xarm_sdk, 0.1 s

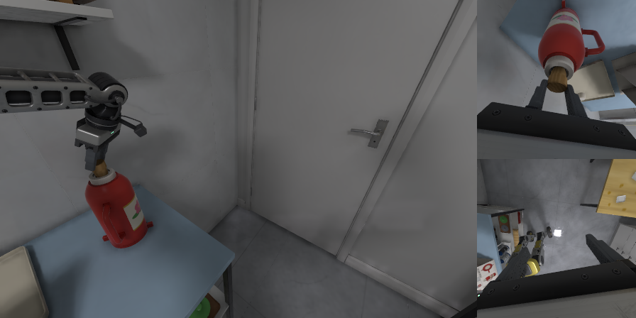R 345 -397 529, 0 0 -100, 0 -100 0, 110. L 420 520 303, -17 44 -88, -93 -37 0, 35. Base. Head 16 31. Camera 126 25 565, 82 24 -52, 28 -96 0
right.set_servo_cartesian([344.8, -396.8, 529.5, -179.9, 0.0, 0.0])
right.set_gripper_position(850)
left.set_servo_cartesian([420.0, 520.0, 303.3, -179.9, 28.0, -68.5])
left.set_gripper_position(271)
base.move(0.0, 0.0, 0.0)
head.move(16.3, 31.1)

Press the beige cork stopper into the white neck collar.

right.set_servo_cartesian([344.8, -396.9, 529.4, -179.9, 0.0, 0.0])
left.set_servo_cartesian([420.0, 519.9, 292.1, -179.4, 28.0, -68.3])
left.set_gripper_position(0)
